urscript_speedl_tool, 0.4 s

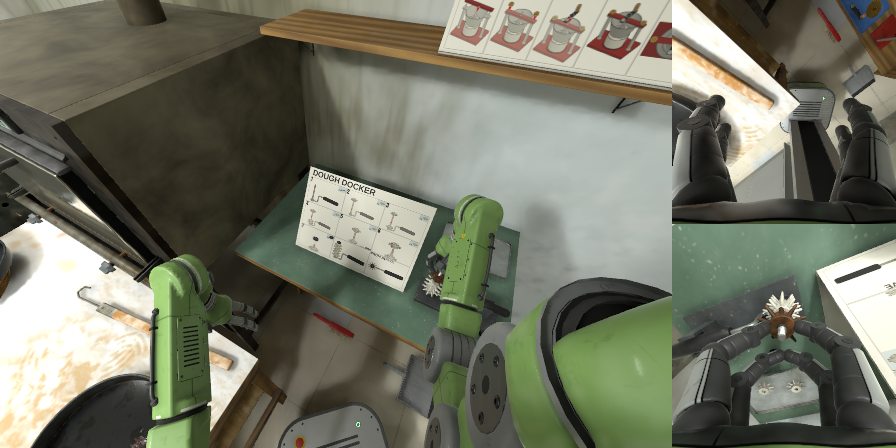R 316 681 390, 0 100 1, -70 0 72, 23, tips 18 -21 146, 18 18 147, -18 6 143, -18 -6 143. L -283 679 225, 0 100 0, 97 0 24, 126, tips 18 74 147, 18 -74 147, -18 -74 147, -18 74 147. Base. Camera 808, 0 77 64, 100 0 0

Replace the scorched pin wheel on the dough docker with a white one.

speedl(in_tool([-0.001, -0.002, -0.084, 0.00, 0.00, 0.00]), a=5) # right
rq_move(239) # right
set_thumb([0.000, 0.010, -0.004]) # right
set_index([0.000, -0.006, -0.003]) # right
set_middle([0.000, -0.007, -0.004]) # right
set_ring([0.000, 0.004, -0.002]) # right
speedl(in_tool([0.000, 0.000, 0.000, 0.00, 0.00, 0.00]), a=5) # left
rq_move(0) # left
set_thumb([0.000, 0.000, 0.000]) # left
set_index([0.000, 0.000, 0.000]) # left
set_middle([0.000, 0.000, 0.000]) # left
set_ring([0.000, 0.000, 0.000]) # left
set_base([0.000, 0.000, 0.000])
